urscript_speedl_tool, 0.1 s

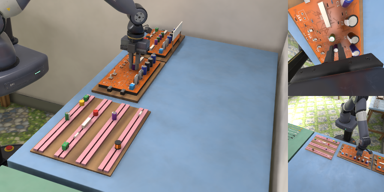R -1 660 1322, 0 100 0, 94 0 -34, 15. Base. Camera 696, 3 52 85, 100 -6 0

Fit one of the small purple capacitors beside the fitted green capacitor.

speedl(in_tool([0.000, 0.000, 0.000, 0.00, 0.00, 0.00]), a=5)
rq_move(189)
set_base([0.000, 0.000, 0.00])
